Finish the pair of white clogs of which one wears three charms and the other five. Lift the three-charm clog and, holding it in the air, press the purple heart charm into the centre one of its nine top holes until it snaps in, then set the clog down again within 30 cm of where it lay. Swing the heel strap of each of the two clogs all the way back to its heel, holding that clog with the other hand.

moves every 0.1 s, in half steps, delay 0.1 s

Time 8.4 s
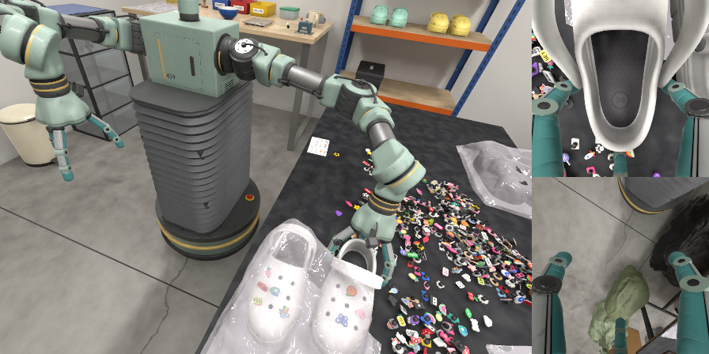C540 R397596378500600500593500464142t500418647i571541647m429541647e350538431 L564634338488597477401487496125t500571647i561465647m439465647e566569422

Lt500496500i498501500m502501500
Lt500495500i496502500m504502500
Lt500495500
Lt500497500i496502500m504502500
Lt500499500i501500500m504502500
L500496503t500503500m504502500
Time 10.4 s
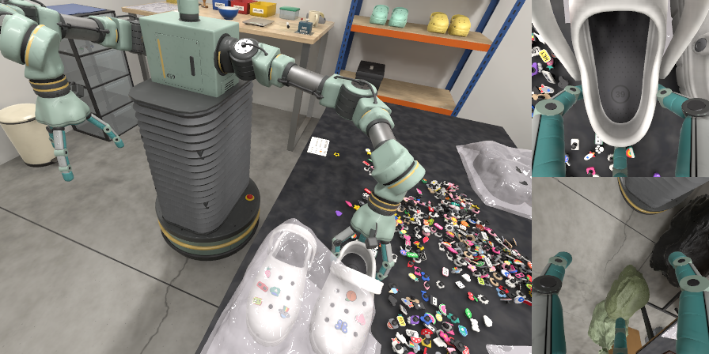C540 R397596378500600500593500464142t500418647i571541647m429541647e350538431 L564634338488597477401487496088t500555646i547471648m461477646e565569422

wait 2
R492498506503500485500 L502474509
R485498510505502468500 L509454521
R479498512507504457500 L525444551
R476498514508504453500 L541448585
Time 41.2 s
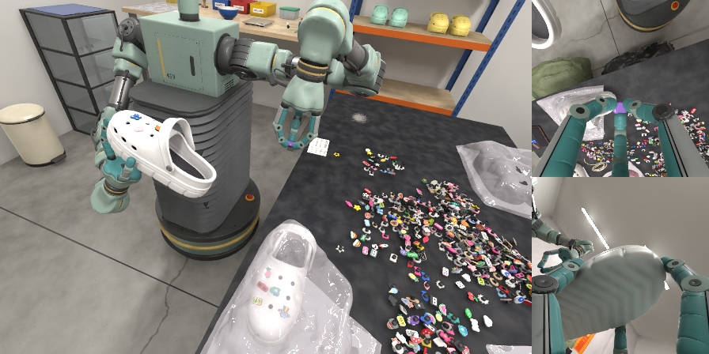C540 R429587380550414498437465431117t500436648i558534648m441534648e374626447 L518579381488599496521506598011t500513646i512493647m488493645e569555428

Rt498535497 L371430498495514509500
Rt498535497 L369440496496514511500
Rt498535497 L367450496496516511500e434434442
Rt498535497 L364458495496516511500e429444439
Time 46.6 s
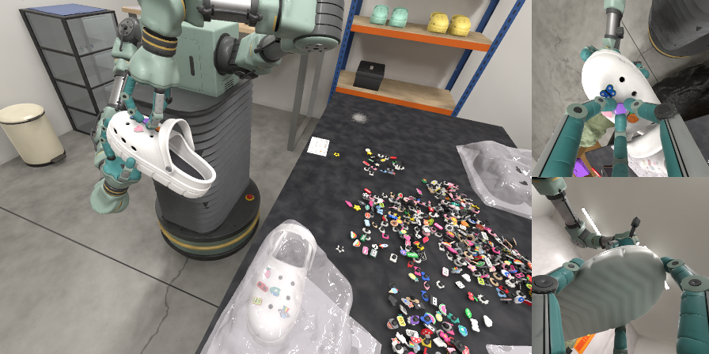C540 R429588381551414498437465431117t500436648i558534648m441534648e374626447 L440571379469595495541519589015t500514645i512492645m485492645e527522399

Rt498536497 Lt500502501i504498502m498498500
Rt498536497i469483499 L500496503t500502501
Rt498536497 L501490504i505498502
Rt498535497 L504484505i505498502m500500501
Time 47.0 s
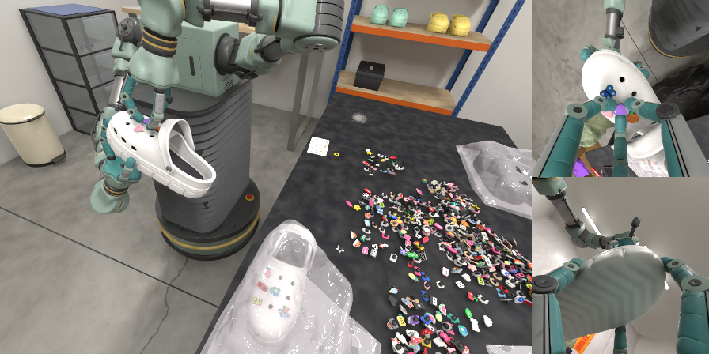C540 R429588381551414498437465431117t500436648i558534648m441534648e374626447 L440571379469595495541519589017t500516645i512492645m484491645e527522399

Rt498535497 L507478505i505498502m502502500
Rt498535497m545468493 L505478503t500499500m503502500
Rt498536497 Lt500501500i500500501m502501500
Rt498536497 L500490503i499500500m500500501
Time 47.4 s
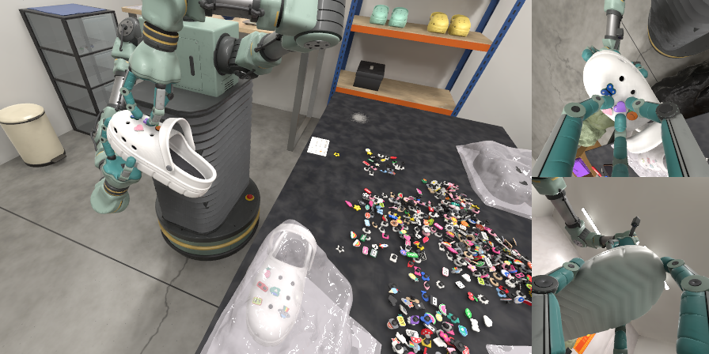C540 R429587381550414498437465431117t500436648i558534648m441534648e374626447 L441569380469595495541518589020t500517646i517490647m485491646e527520400

Rt498536497
Rt498535497
Rt498535497
Rt498536497 Lm499500500
Rt498536497 L500498503
Rt498536497
Rt498535497
Rt498535497 L500498503
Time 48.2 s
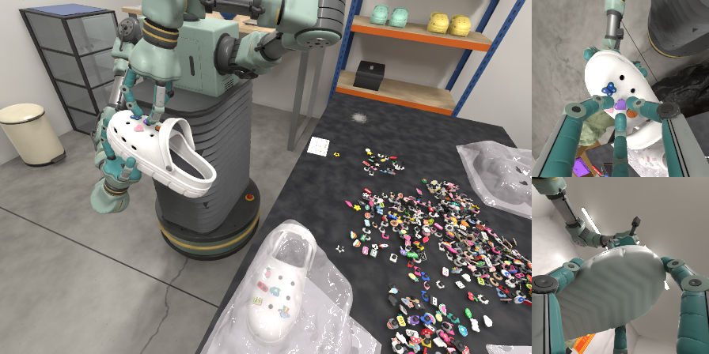C540 R429587380550414498437465431117t500436648i558534648m441534648e374626447 L441568380469595495541518589021t500518646i516490647m484491647e527520400

Rt498536497 L500498503
Rt498536497
Rt498536497 L500498503
Rt498536497
Rt498536497
Rt498536497
Rt498536497 Lt500497501i496503500m504502500
Rt498536497 L501498502t500496501i495503500
Rt498536497 L502498499t500496500m504502500
Rt498536497 Lt500498499i497502499m502501499
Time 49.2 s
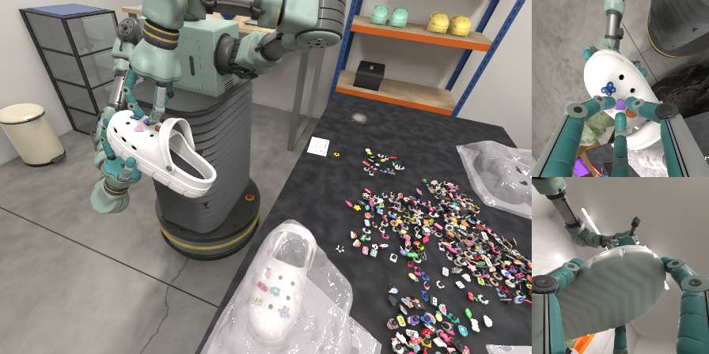C540 R429587380550414498437465431117t500436648i558534648m441534648e374626447 L441568379469595495541518589016t500516647i514492647m486492647e527520400

Rt498536497 L502498499t500495498i493504497m506503497
Rt498536497 Lt500498499i497501498m502501499
Rt498536497 L500498500t500496498i494503497m505503498
Rt498536497 Lt500495497i493504496m507504496
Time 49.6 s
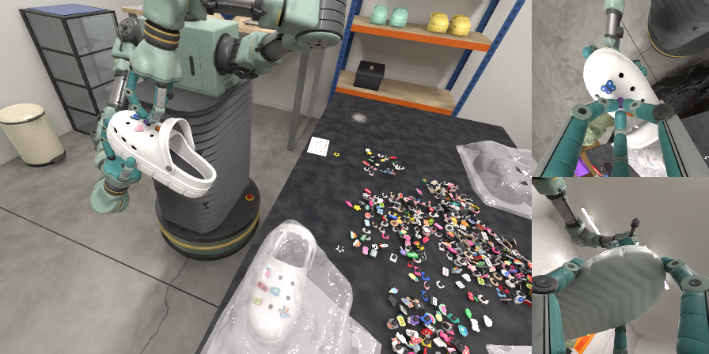C540 R429587380550414498437465431117t500436648i558534648m441534648e374626447 L442569379469595495541518589005t500511645i508495645m490495645e528520400

Rt498536497 Lt500495498
Rt498536497 Lm505503497
Rt498536497 Lt500500501i499500500m501500500
Rt498536497 Lt500501501i501499501m499499501
Rt498536497 Lt500503502i503498502m497498502
Rt498536497 L498496504i504498502m497498502
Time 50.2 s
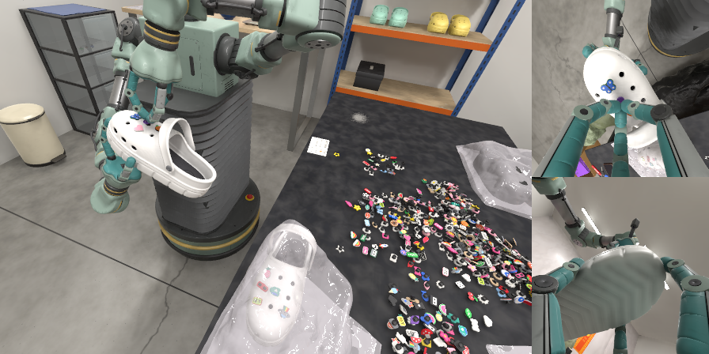C540 R429587380550414498437465431117t500436648i558534648m441534648e374626447 L442569379469595495541518589002t500510645i507496645m492496644e528521400

Rt498536497 Lm498498502
Rt498536497
Rt498536497
Rt498536497
Rt498536497
Rt498536497
Rt498536497 L498498504
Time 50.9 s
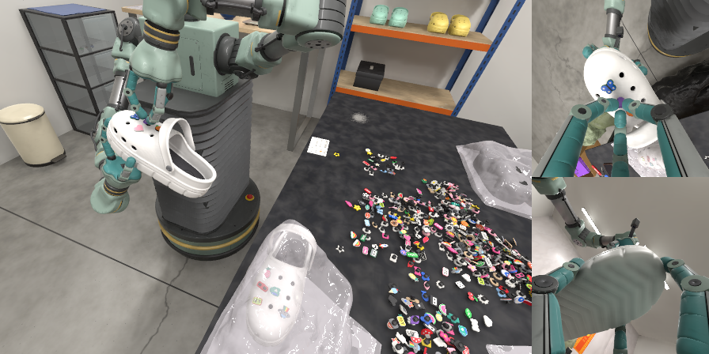C540 R429587380550414498437465431117t500436648i558534648m441534648e374626447 L442568379469595495541518589008t500512646i510494646m489494647e527520400

Rt498536497 L498502504
Rt498536497 L497504502
Rt498536497 L497506502
Rt498536497 L497504502
Rt498536497m544469493 L497502505
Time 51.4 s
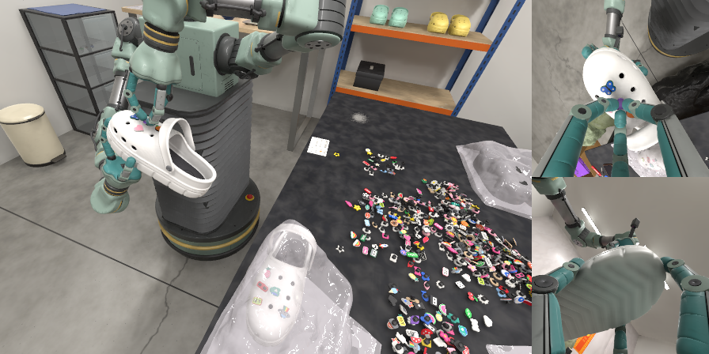C540 R429587380550414498437465431117t500436648i558534648m441534648e374626447 L441569379469595495541518589008t500512646i510495646m489494647e527521400

Rt498536497 L497500505
Rt498536497 L495500507i501499501
Rt498536497m545468493
Rt498535497 L497498505
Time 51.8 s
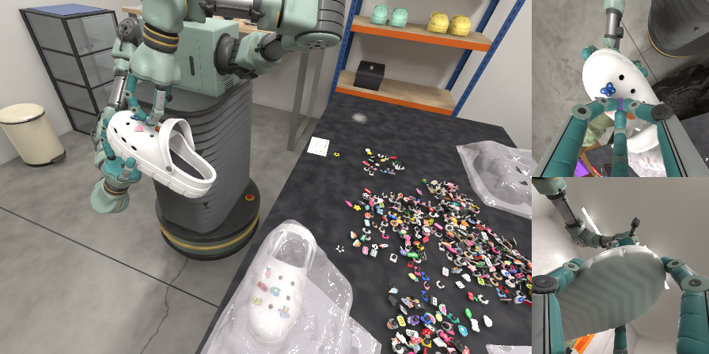C540 R429588380551414498437465431117t500436648i558534648m441534648e374626447 L441570379469595495541518589008t500512646i511494647m489494647e527521400

Rt498535497m544469493 L497498505
Rt498536497 L498500504
Rt498536497m545469493
Rt498536497
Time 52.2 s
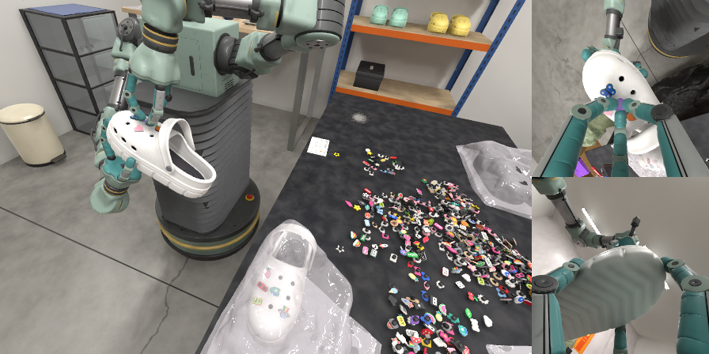C540 R429588380551414498437465431117t500436648i558534648m441534648e374626447 L441570379469595495541518589009t500512646i511494647m489494647e527520400

Rt498536497
Rt498536497 Li499499500
Rt498536497
Rt498536497
Rt498536497m544469493 Lm501501500
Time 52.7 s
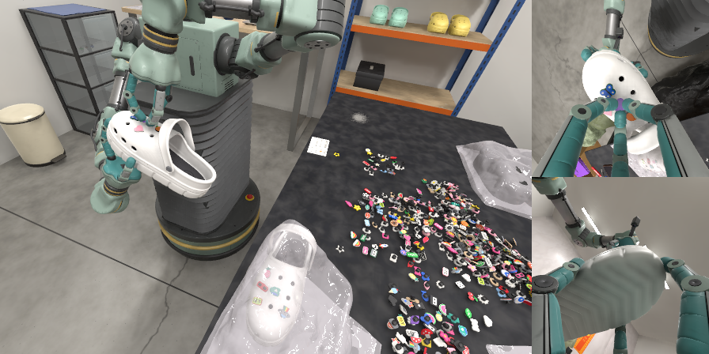C540 R429588380551414498437465431117t500436648i558534648m441534648e374626447 L441570379469595495541518589009t500512646i511494647m489494647e527521400

Rt498536497
Rt498536497
Rt498536497 L498498504i499500500
Rt498536497 L497498505
Rt498536497 L495498507i499500499
Rt498536497m545468493 L495498507
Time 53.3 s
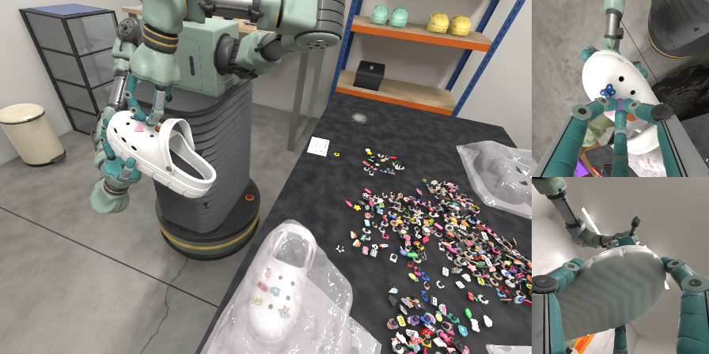C540 R429588381551414498437465431117t500436648i558534648m441534648e374626447 L441570380469595495541518589008t500512646i510494647m489494647e527521400

Rt498536497 Lt500501501
Rt498536497 L497498505m502500499
Rt498536497
Rt498536497 L498498504i501500500
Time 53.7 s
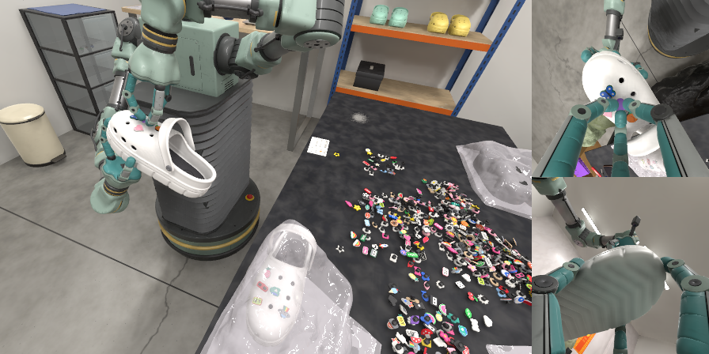C540 R429587381550414499437465431117t500436648i558534648m441534648e374626447 L440570380469595495541518589009t500513647i510494646m489494647e527520400

Rt498536497m544469493 Lt500499500i501500501e495508494
Rt498536497 Lm502501499
Rt498536497
Rt498536497m545468493 Lt500499499
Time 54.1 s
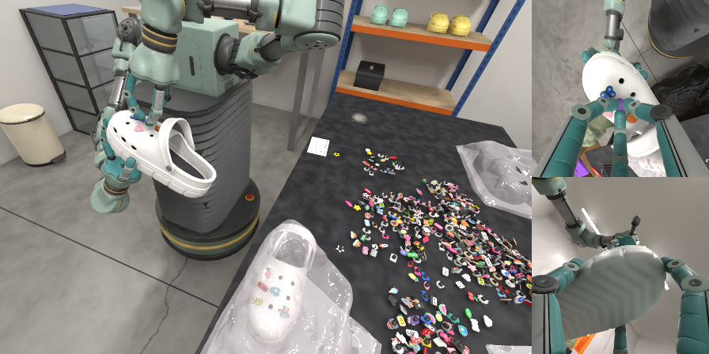C540 R429587381550414498437465431117t500436648i558534648m441534648e374626447 L440570380469595495541518589009t500512647i510494646m489494647e527521399

Rt498536497
Rt498536497 Lm502501498
Rt498536497m544469493 L498500501
Rt498536497 L500500500
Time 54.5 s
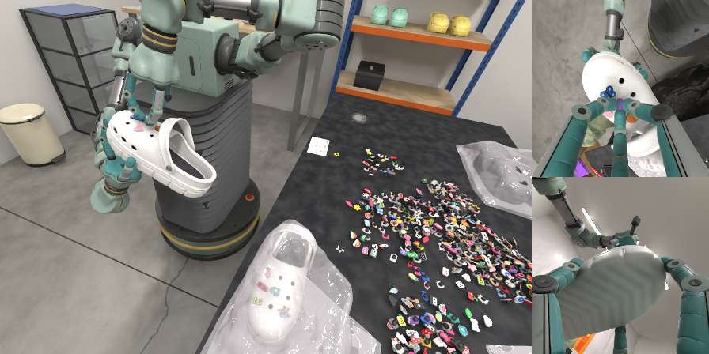C540 R429587381550414498437465431117t500436648i558534648m441534648e374626447 L440570380469595495541518589008t500512647i510494647m490494646e527521399

Rt498536497 L502500499i501500500
Rt498536497 L503500498
Rt498536497 Lm501501500
Rt498536497 L502500499m500500501
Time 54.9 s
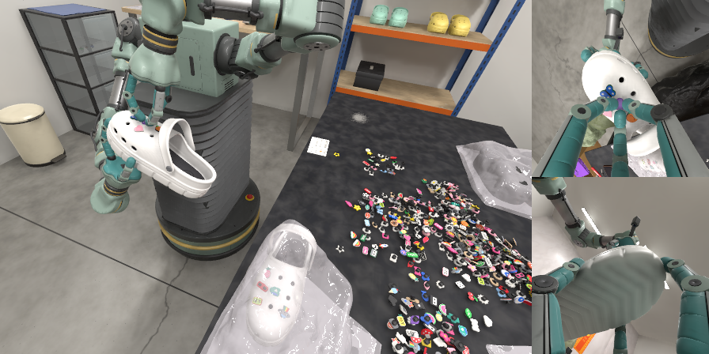C540 R429588380551414498437465431117t500436648i558534648m441534648e374626447 L441571379469595495541518589008t500512647i511494646m491494645e527521399

Rt498536497 Lm499500501
Rt498536497 L500496503i499500500
Rt498536497 L500494503m498500501
Rt498536497 L501488504m499499501
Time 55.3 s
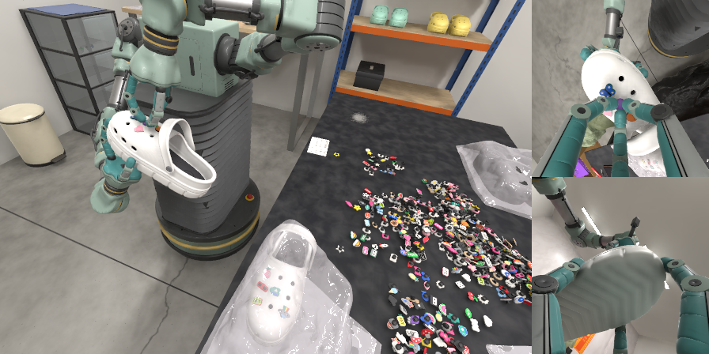C540 R429588380551414498437465431117t500436648i558534648m441534648e374626447 L441571379469595495541518589008t500512646i511494647m490495646e527522399

Rt498536497 L501486504
Rt498536497 L502482506
Rt498536497 L504482505
Rt498536497 L502484503
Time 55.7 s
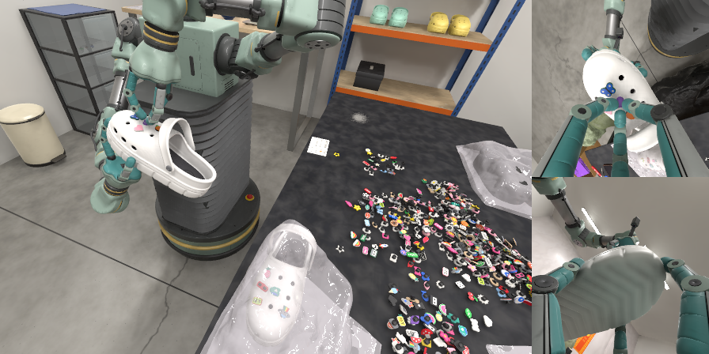C540 R429587381550414498437465431117t500436648i558534648m441534648e374626447 L441569380469595495541518589008t500512646i510494647m490494647e527521400

Rt498536497
Rt498536497
Rt498536497
Rt498536497
Rt498536497
Rt498536497
Rt498536497
Rt498536497 Lt500496500i496502500m504503500
Rt498536497 L498498504t500495500m505503500
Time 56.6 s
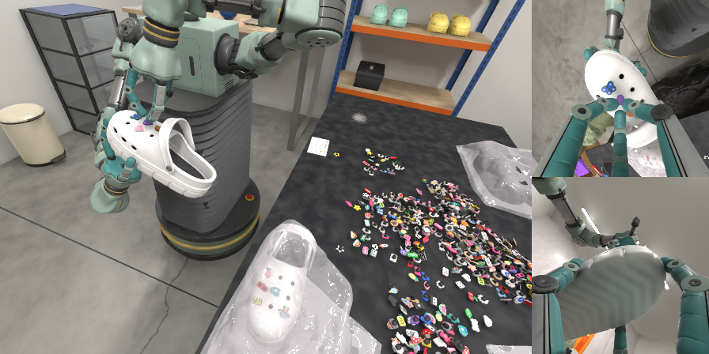C540 R429587380550414498437465431117t500436648i558534648m441534648e374626447 L442568379469595495541518589008t500512646i510494647m490494647e527520400

Rt498536497 L498500504i496502500
Rt498536497m545469493 L497502502t500495500i495503500m505503499
Rt498536497 L497504502t500497498i495503497m505503497
Rt498536497 L497504502t500496498i494503497m506504497
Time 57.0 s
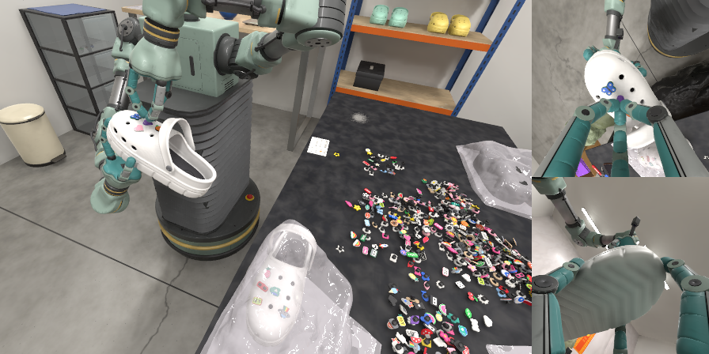C540 R429587381550414498437465431117t500436648i558534648m441534648e374626447 L441568380469595495541518589000t500508647i507496647m493496648e527520400

Rt498536497 L497502502t500495497i494504496m507504496
Rt498536497 L497502502t500495498
Rt498536497 L497502502
Rt498536497 L495506504
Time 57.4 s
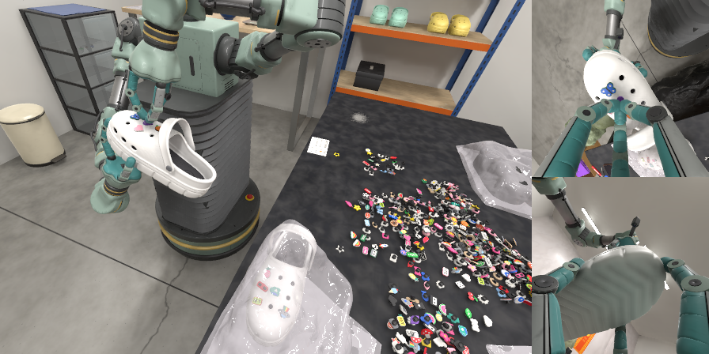C540 R429587380550414498437465431117t500436648i558534648m441534648e374626447 L441569379469595495541518589000t500507647i507496647m494496647e527520400

Rt498536497 L495508504
Rt498536497 L494512502
Rt498536497 L494514502e494514489
Rt498536497m544469493 L494516502t500494497i492504496m508505496e493514488
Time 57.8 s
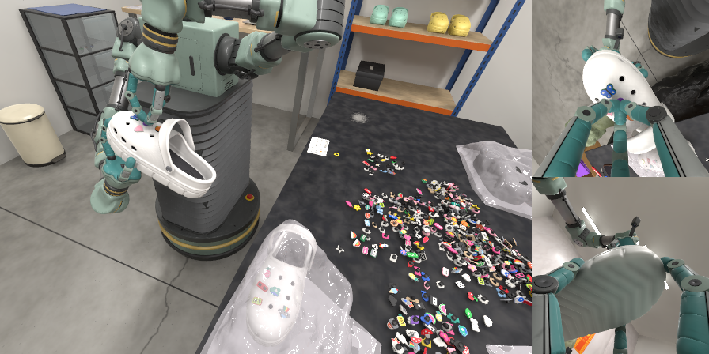C540 R429588380551414498437465431117t500436648i558534648m441534648e374626447 L441570379469595495541519589000t500507647i507496647m494496647e527521400

Rt498536497 L494516502t500491495i488506493m512507493e493516488
Rt498536497 L492518503
Rt498536497 L492520503
Rt498536497m544469494 L492522503t500491496
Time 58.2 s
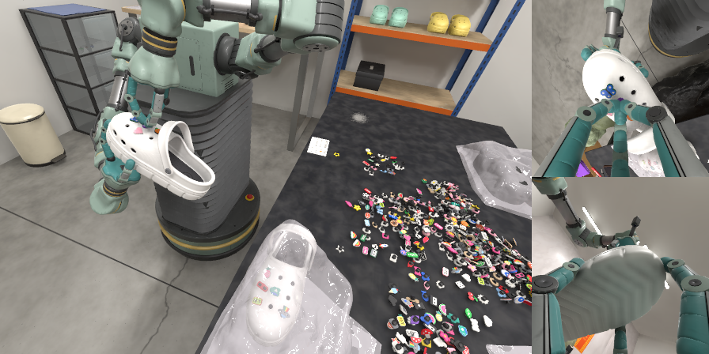C540 R428589380551414498437465431117t500436648i558534648m441534647e374627447 L440572379469595495541519589000t500507647i506497647m494497647e527522399

Rt498536497m543469494 L492524503
Rt500532498i458475496m543475496 L492522503
hold
hold
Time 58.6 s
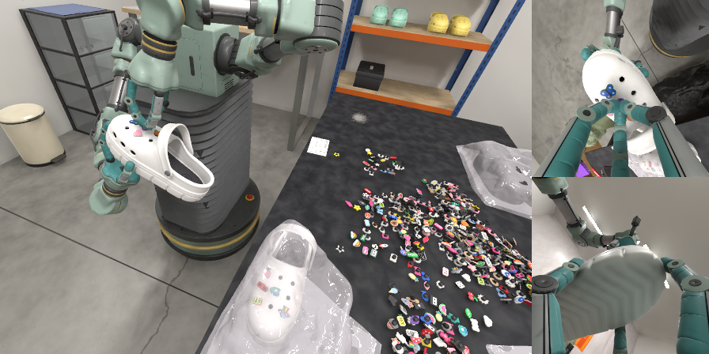C540 R428590380552414497437464431117t500435648i558534648m441534647e373627447 L440573379468595494541519589000t500506646i506496647m494497647e526522398

hold
L498504504
L502492506
L507476505
L511464507
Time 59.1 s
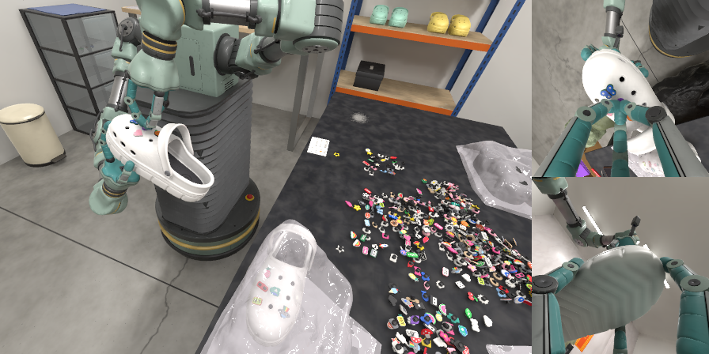C540 R428589380551414497437465431117t500435648i558533648m441534648e373627447 L440572379469595495541519589000t500506647i506496647m494497647e526522399

L515446506e504482512
L519434508e507480515
L515444506
hold
